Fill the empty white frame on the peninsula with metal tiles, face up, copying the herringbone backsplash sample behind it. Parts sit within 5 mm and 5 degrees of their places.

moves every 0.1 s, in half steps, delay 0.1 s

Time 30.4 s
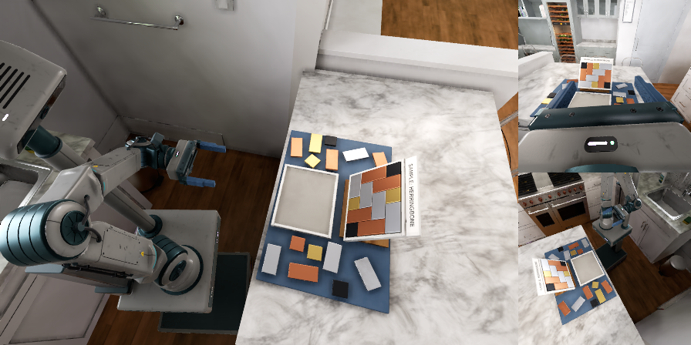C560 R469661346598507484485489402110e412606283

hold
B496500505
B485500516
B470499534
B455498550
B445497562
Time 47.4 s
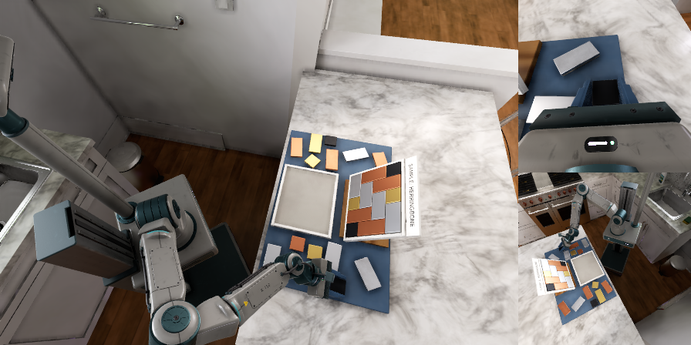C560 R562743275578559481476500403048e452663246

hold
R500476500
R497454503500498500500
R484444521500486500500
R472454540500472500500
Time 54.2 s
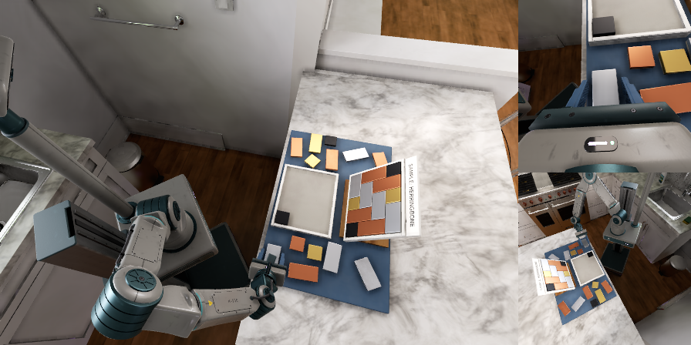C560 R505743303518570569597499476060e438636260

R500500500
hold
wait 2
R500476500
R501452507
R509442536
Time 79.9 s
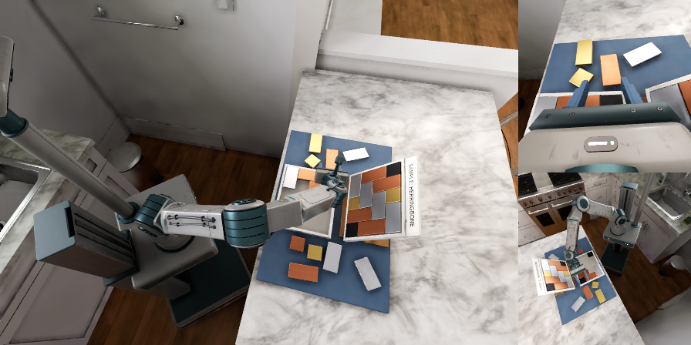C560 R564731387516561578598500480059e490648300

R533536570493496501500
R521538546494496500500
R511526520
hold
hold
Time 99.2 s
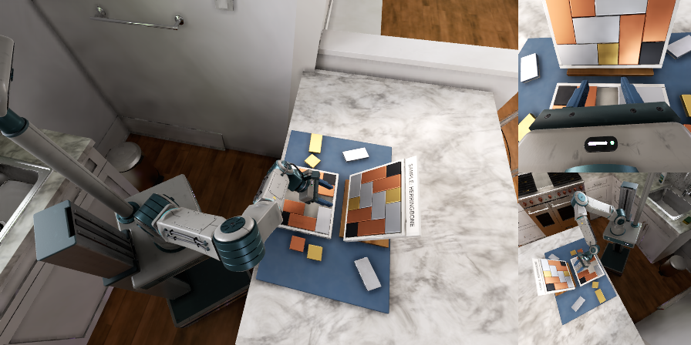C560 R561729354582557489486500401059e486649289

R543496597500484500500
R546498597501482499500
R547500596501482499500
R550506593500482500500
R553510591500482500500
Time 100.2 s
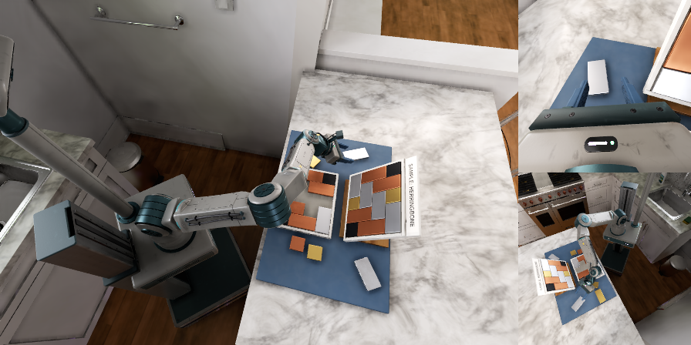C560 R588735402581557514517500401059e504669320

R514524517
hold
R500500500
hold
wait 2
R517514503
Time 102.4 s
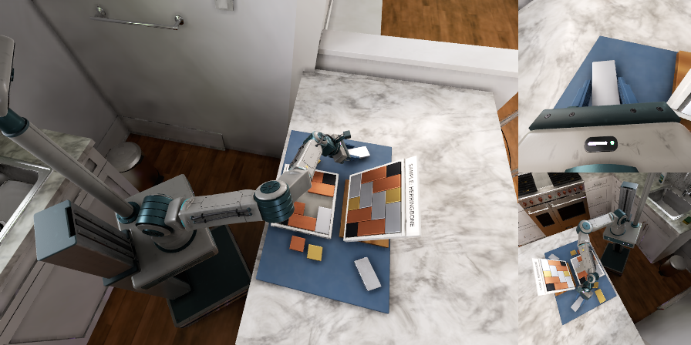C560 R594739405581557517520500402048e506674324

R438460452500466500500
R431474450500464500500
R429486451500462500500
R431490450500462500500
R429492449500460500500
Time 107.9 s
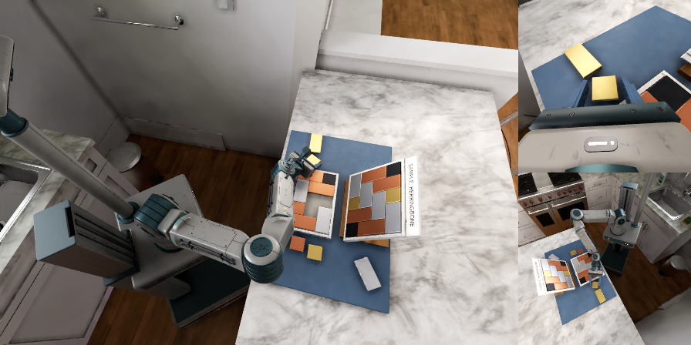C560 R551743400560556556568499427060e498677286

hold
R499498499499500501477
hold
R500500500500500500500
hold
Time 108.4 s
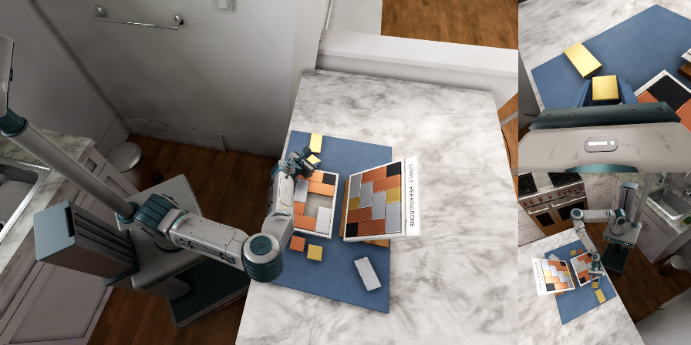C560 R551743400560557556568499427048e498677287

hold
hold
R500474500
R500450494500498500500
R502438465500488500500
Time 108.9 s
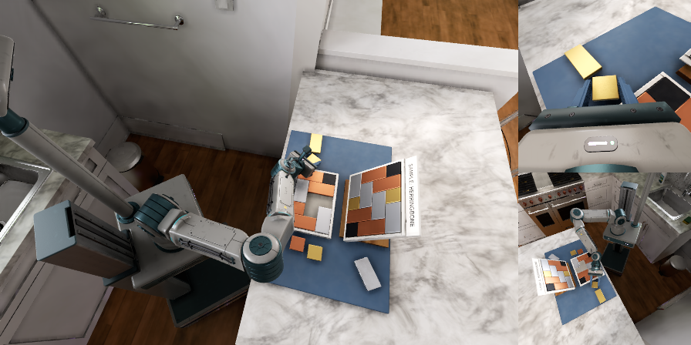C560 R551738399560557556569500427048e497672286

R509444431500476500500
R515460403500468500500
R516476394500464500500
R518490392500462500500
R517496390500462500500
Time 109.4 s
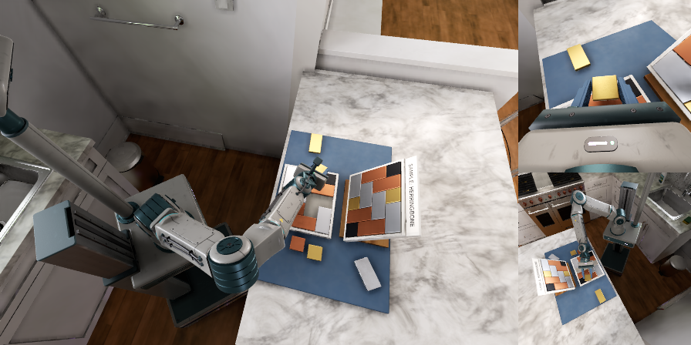C560 R555729377543557570586499448048e480648280

R516506391500462500500
R514516396501464501500
R509530417501470501500
R504536444500480500500
R501524475500490500500
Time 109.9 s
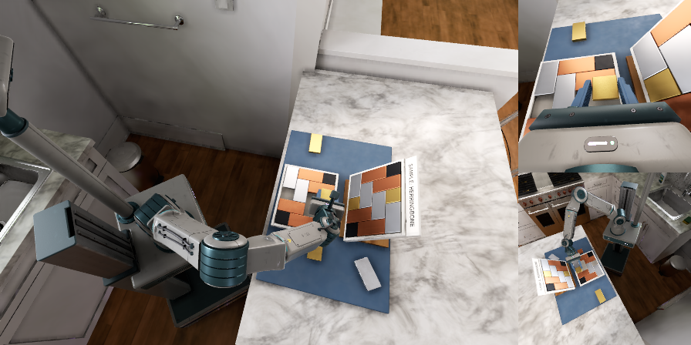C560 R558733354523557579596499473048e479646280

hold
hold
R500500503
hold
R500500500
R500502500
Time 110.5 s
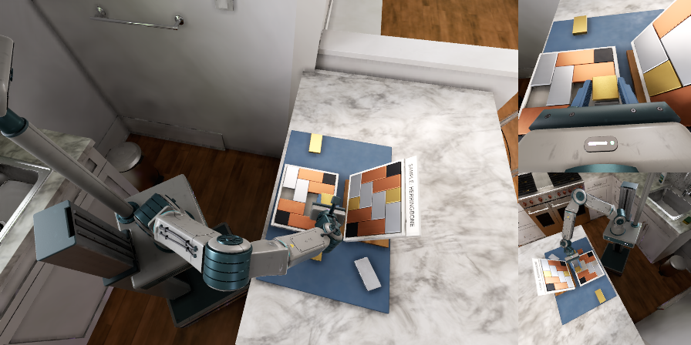C560 R558736352521557579597499475048e480649279

R500508500
R500512500
R500514500
R500516500
R500516500
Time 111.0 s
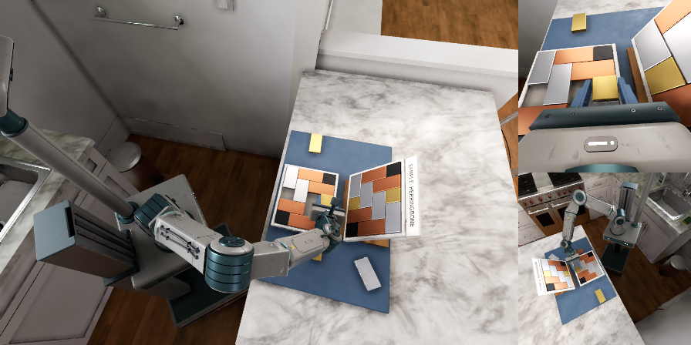C560 R558738352521557579597499475048e481651278

R500512500
R500506500
R500502500499500501510
R500500500499500501508
hold
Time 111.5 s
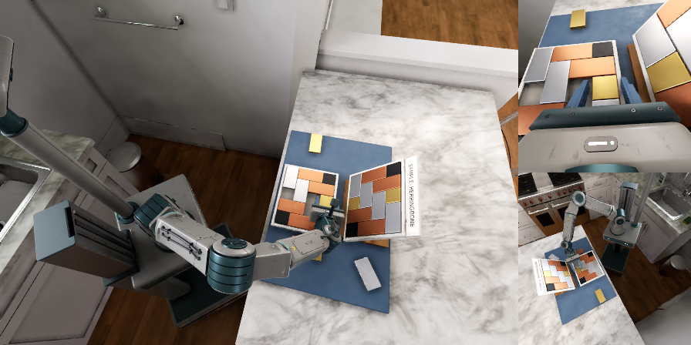C560 R558740352521558579597500475056e482652278

hold
hold
hold
R497478494500502500500
R493458481500506500540
R483452447500516497540
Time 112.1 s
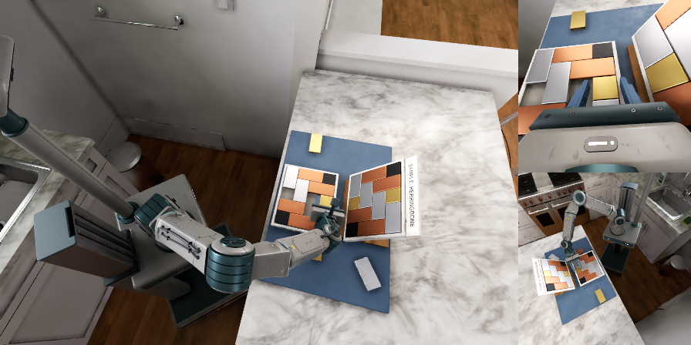C560 R558738351521558579597500474056e481651278

R474464414501526499540
R475474392500534500515
R480480389500536500500
R492488392500538500500
R501492394500538500500
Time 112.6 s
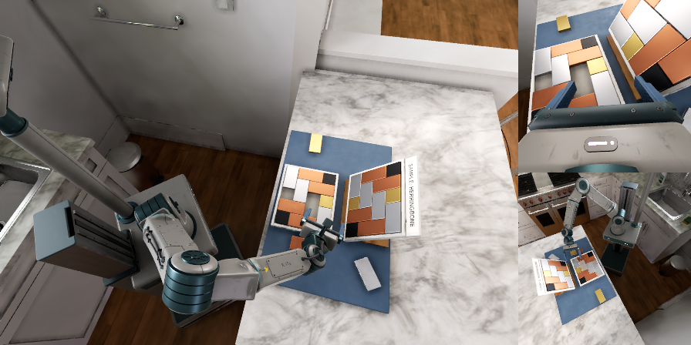C560 R553730328541557571587499450110e464642269

R513496400500540500500
R522498407500540500500e465500478
R533502413501540501500
R545506416500540500500
R557510424500540500500
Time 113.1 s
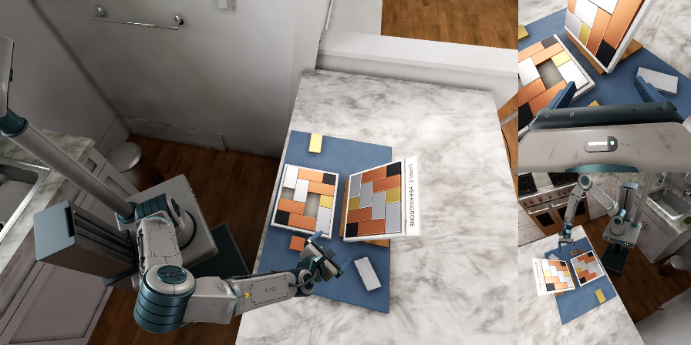C560 R559729301565557550561500421110e452642260

R567512431500540500500
R578518440500540500500
R584524446500538500500
R572530459500530500500
R553532475499520499500
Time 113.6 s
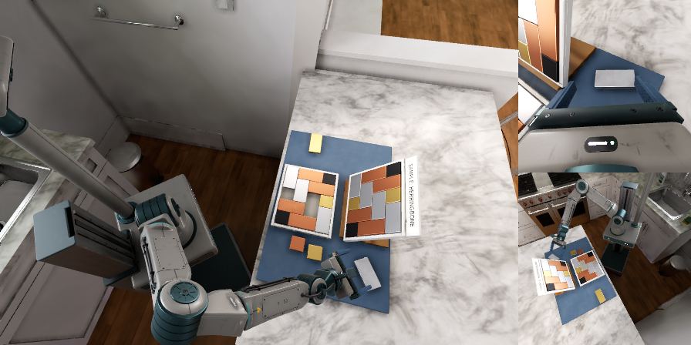C560 R578735286577557527533500405110e459654255

R529522489499512499500
hold
R501500501
hold
R503504500
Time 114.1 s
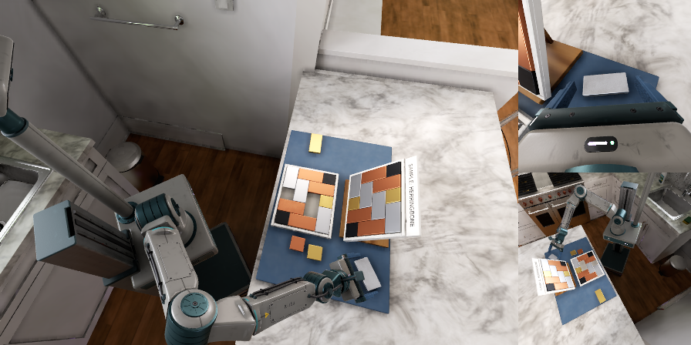C560 R582738285579557522527499404110e461661252

R515514505
R527526511
R524526511
R513516505
hold
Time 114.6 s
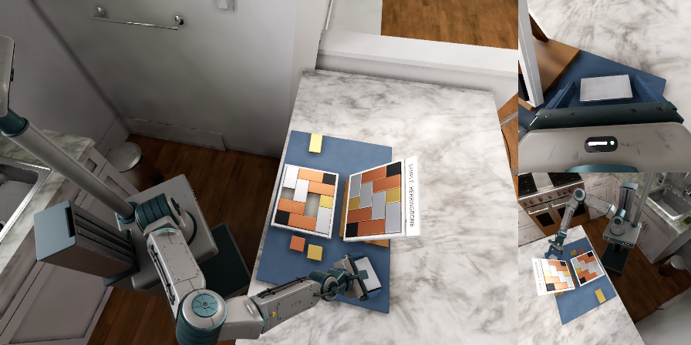C560 R586742286579557522528499404110e465666252

R500502500
hold
R499500499500500500477
hold
hold
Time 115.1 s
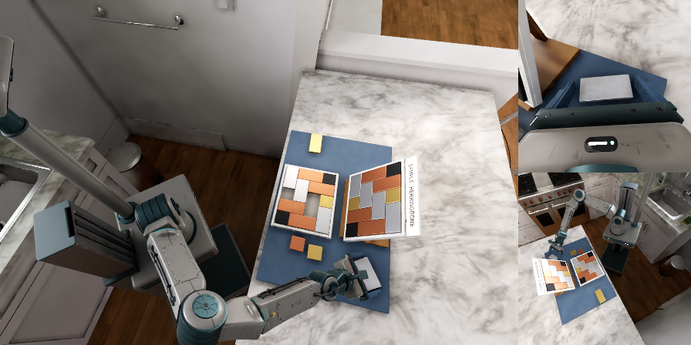C560 R586742286579557522528499404098e465667252

hold
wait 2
R500476500
R496452501
R464438506500508500500
R432446512500518500500
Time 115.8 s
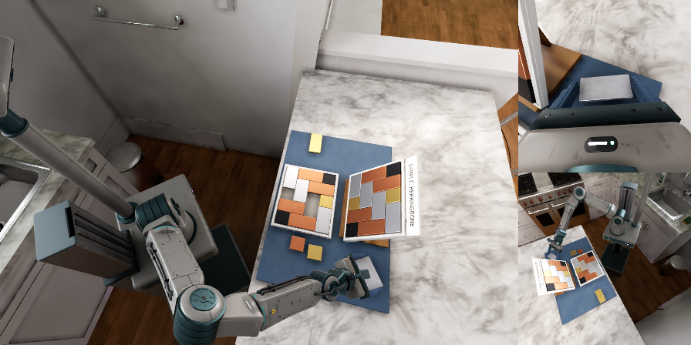C560 R584735287579557521526499403098e462660253

R410462524500526500500
R411474543501526499500
R420486567501526499500
R430492577500524500500
R441498589500522500500
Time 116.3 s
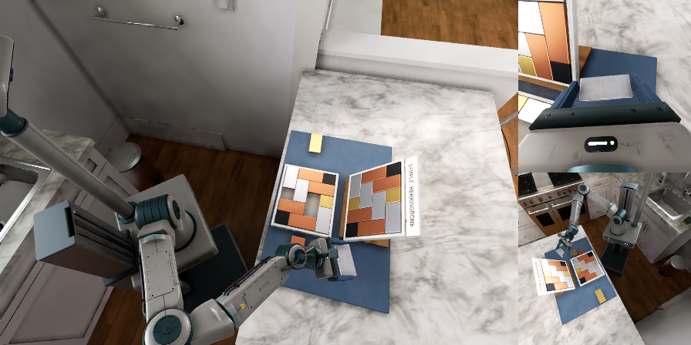C560 R564729296582557504505500400098e449667243

R448502596500520500500
R455504601500520500500
R460506604500518500500e589478565
R467508605500516500500e595466583
R470510605500516500500e597476590
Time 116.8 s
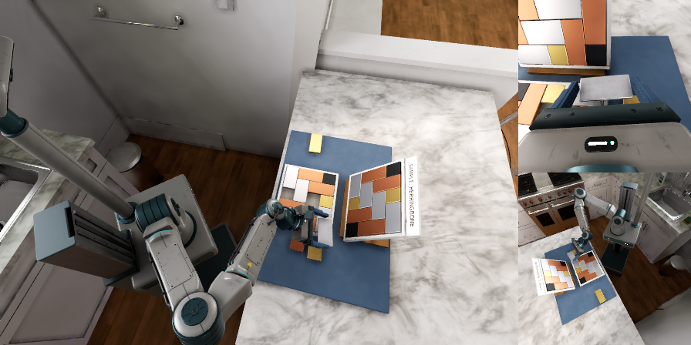C560 R552729321582556490488500401098e464666251

R473512603499516501500e598498595
R476516600499514501500e594514596
R482520583500510500500e576516583
R488522561500506500500e552506569
R494516531e526498542
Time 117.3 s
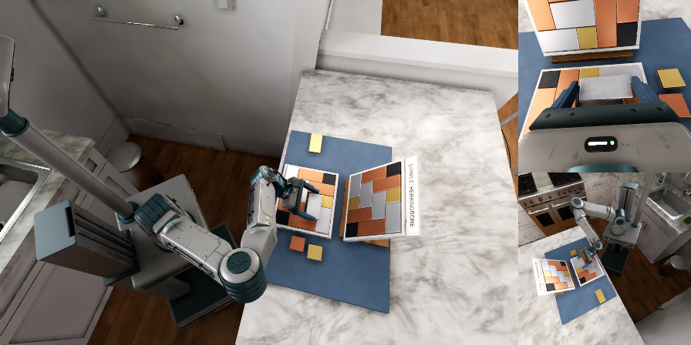C560 R545734346580556480476500403098e490666278

Re508496517
hold
hold
R500504500
R500510500501502499500
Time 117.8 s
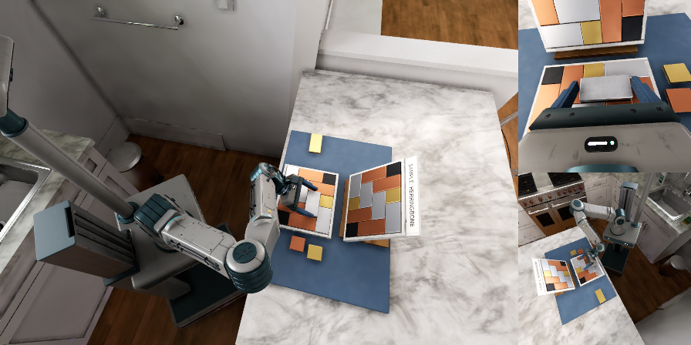C560 R545735348580556480476500403098e491665280

R501512499
R500512500500500500500
R500510500e501498504
R500510500e500488511
R500506500e498480516
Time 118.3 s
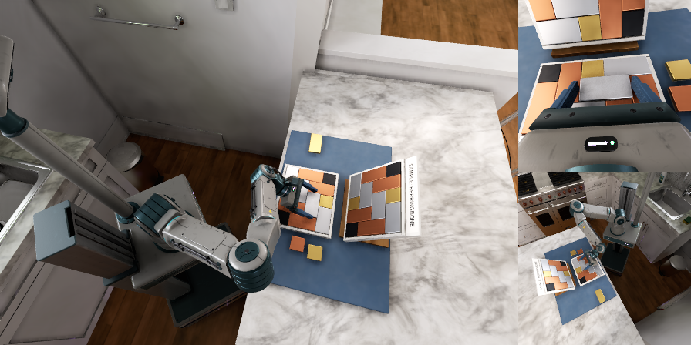C560 R545738348580556480475500403098e492667280

R500504500500500500510e498480513
R500500500500500500508e498486507
hold
hold
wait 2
R499480493
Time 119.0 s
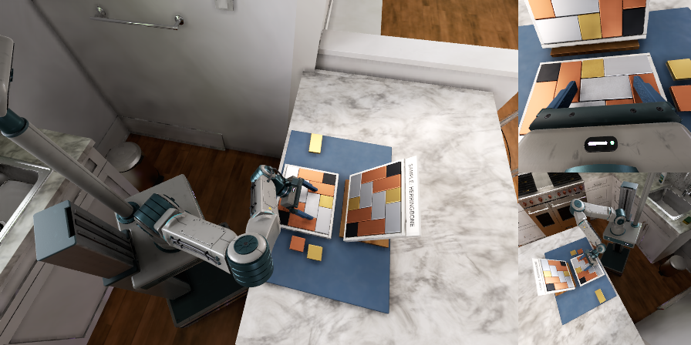C560 R545739348580556480475500403106e491663283

R498462483500500500460
R493456455501500501460
R488466429500500503460
R487476408501498501490e420474424
R487488405501498501500e417484419
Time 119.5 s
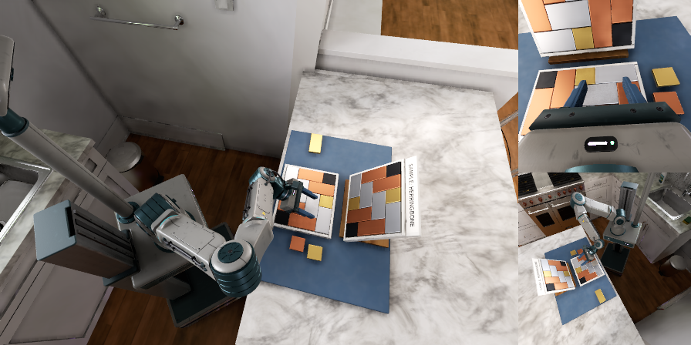C560 R544731337579557480475500403060e478654271

R487498405e417492424
R487506405500498503500e418496434
R487516408e421504437
R488524412e432512446
R490532435501500501500e452522455
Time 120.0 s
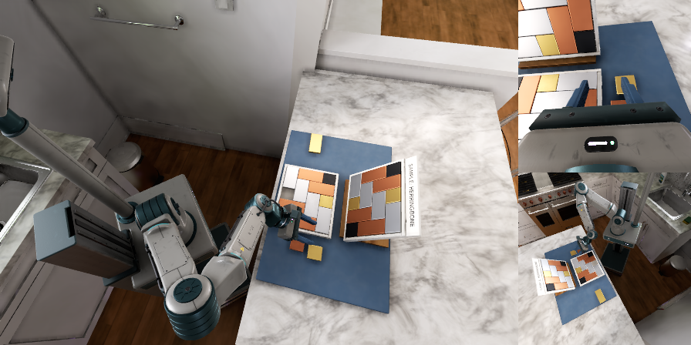C560 R541731315579559481477500403060e461654257

R493534457
R498524480
hold
hold
hold
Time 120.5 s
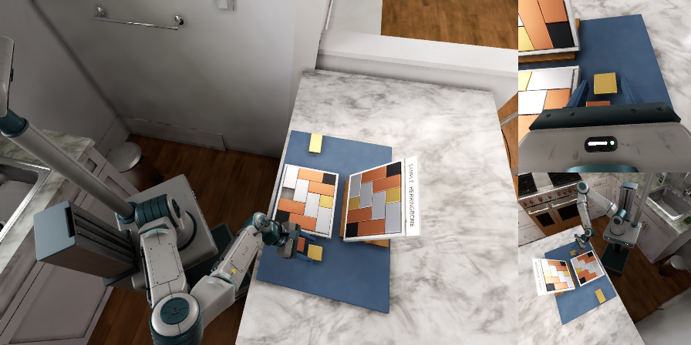C560 R540738305578559482477501403060e455658250

R516514496
R529528492
R524528494499498501500
R511516497
R503506500500500500500
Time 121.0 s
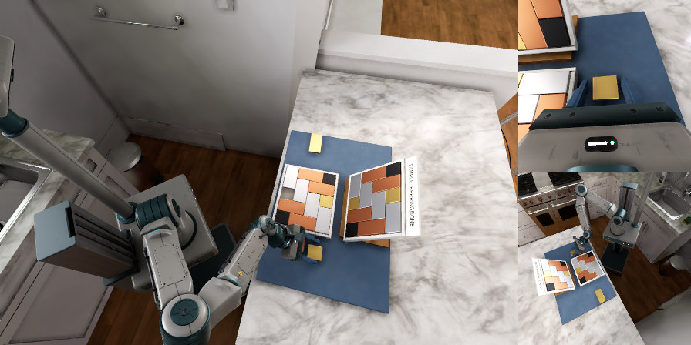C560 R544742303578559482478500402060e458662249

hold
hold
R500498500500500500477
hold
R500500500
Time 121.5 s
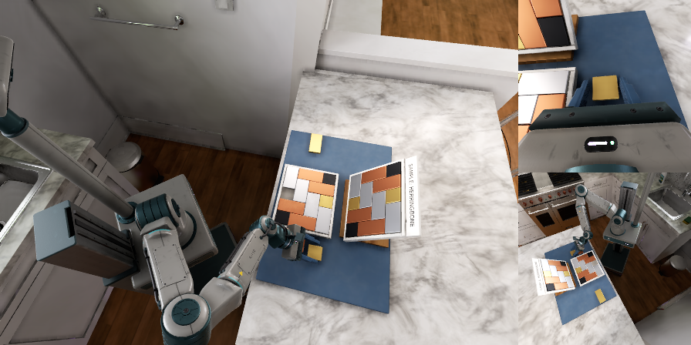C560 R544742304578560482477500403048e458663250

hold
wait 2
R499476501
R497452506
R485440534
R473446567
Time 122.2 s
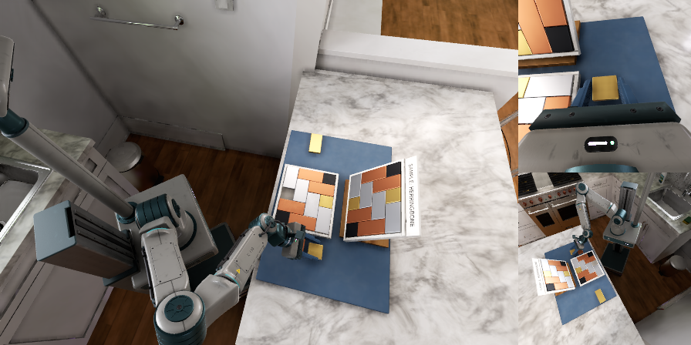C560 R543735306578560482477500403048e456656252

R466462592e543468551
R463476601500502500500e562482557
R462488605500502500500e575490564
R462494605e580494576
R462498605e580498587
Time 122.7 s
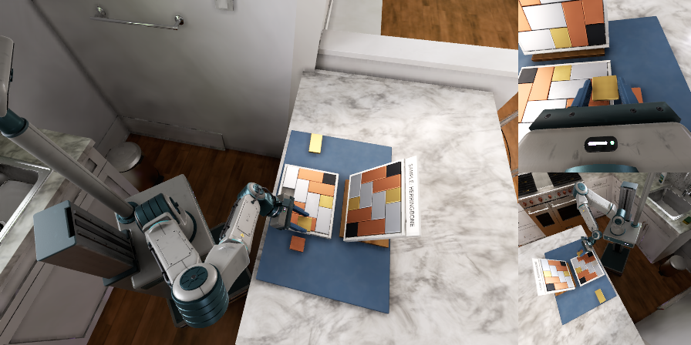C560 R533729331578559481477500403048e471650268

R460504604500502500500e581504594
R460512604e582512601
R465518600e578520605
R472524578e561526591
R480528555e545528568
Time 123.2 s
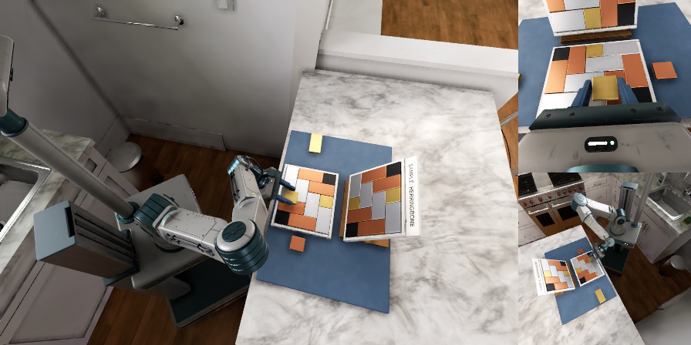C560 R524731355578559481476501403048e488652288

R489520527
hold
hold
hold
R500506500
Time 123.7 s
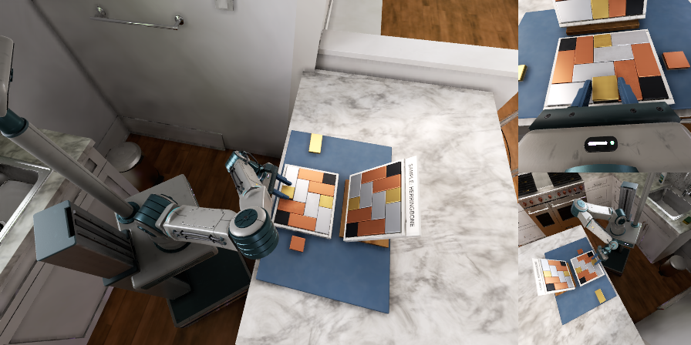C560 R522735360578559481476501403048e494656297

R501512501
R501514501
R500512500
R499510499500502500500
R500510500
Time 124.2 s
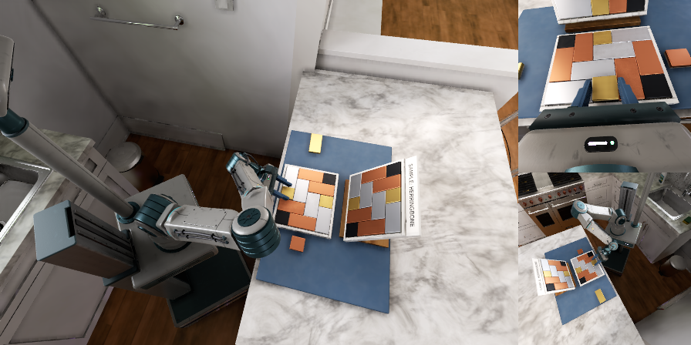C560 R523737360578559481476501403048e495657298

hold
R500504500500500500510
R499500499500500500508
hold
hold
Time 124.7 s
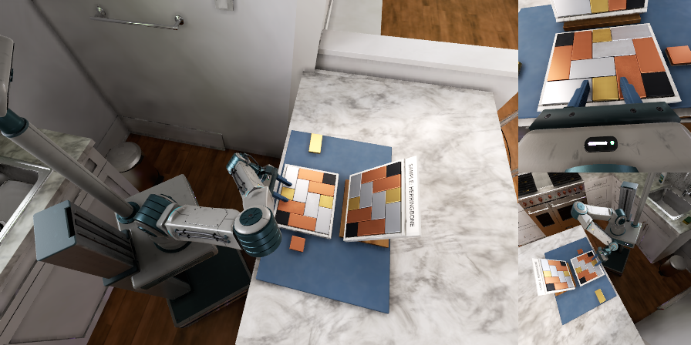C560 R523739360578560480475501403056e496659298

R500500500
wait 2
R503482509
R504464518500500500540
R492446535500500500540
R473440545500500500540e492470532
R450440534500498500524e484462529
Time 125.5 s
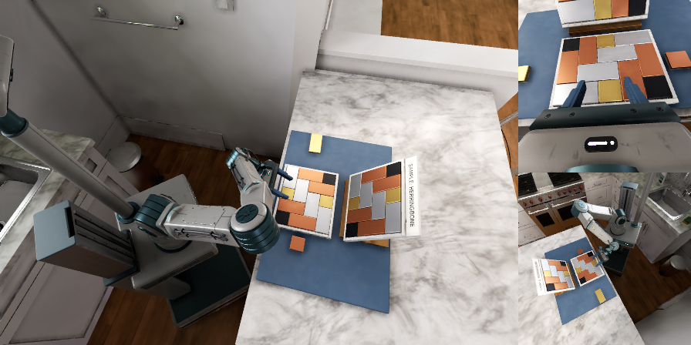C560 R522732364578560480475501403086e494654300

R429444512e460432527
R418444492e447424517
R421444487e448436506
R444450487500502500500e446442496
R466456491e441442496
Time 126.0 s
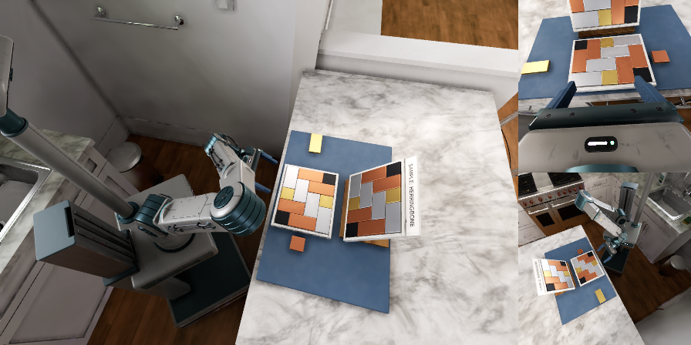C560 R505717367578559481476501403110e485640305

R484472498e459460497
R496488498
hold
hold
hold
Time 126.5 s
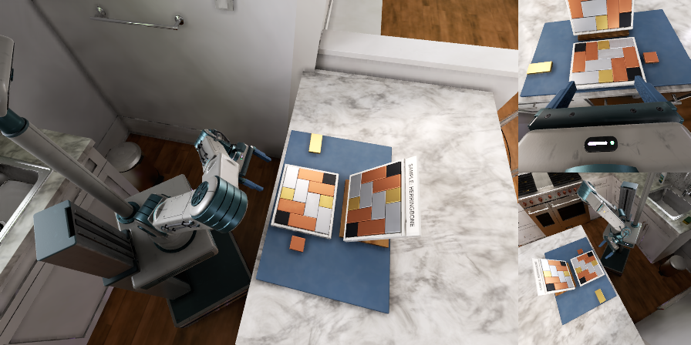C560 R501711366578560480475501403110e477632304

hold
hold
hold
hold
hold
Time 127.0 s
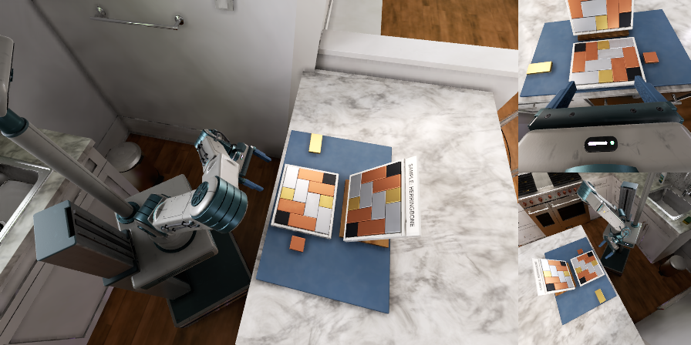C560 R501711366578560480475501403110e477632305

hold
hold
hold
hold
hold
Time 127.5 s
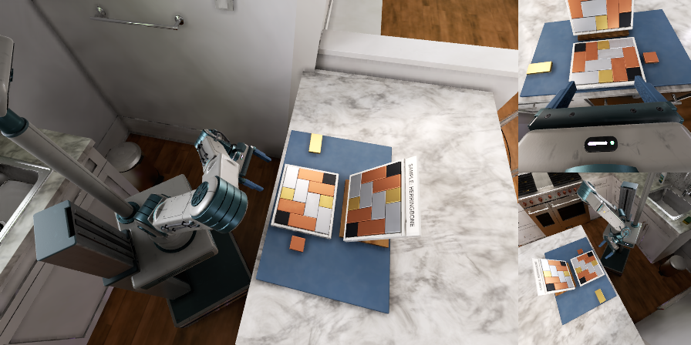C560 R501711366578560480475501403110e477632305

done
